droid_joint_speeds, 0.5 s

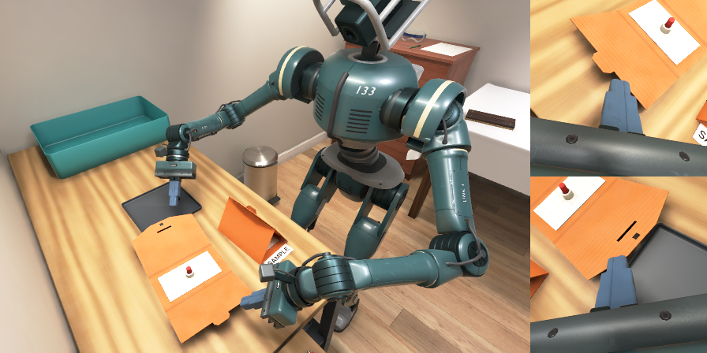R joints 26 47 -21 99 -108 61 -25, 548 -247 72, 53 52 -67, 70 -72 0, 0. L joints 45 36 -40 85 -105 60 -30, 597 142 77, 42 -62 -66, -82 -57 1, 0. Torso joints 378. Base. Camera 791 403 658, -54 -58 -61, -72 69 -1

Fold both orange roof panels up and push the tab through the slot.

[0.03, -0.02, -0.07, -0.06, -0.07, 0.04, 0.03, 1.00, 0.02, -0.04, -0.09, -0.08, -0.08, 0.03, 0.03, 1.00, 0.000, 0.000, 0.000, 0.000]
